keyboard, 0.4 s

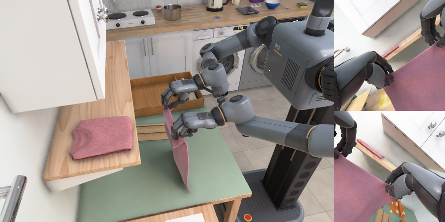R -18 581 725, -53 84 -13, -83 -55 -15, 0, tips 18 43 121, 25 60 124, 6 58 123, -14 43 56. L 15 582 564, -55 84 -6, 82 55 16, 2, tips 18 -40 121, 25 -59 123, 6 -58 123, -14 -43 56. Base. Camera 1699, -3 64 77, 100 5 0

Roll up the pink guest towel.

R> a7 r25 s1 k1 j3 L> a7 r25 s1 k1 j3 x2
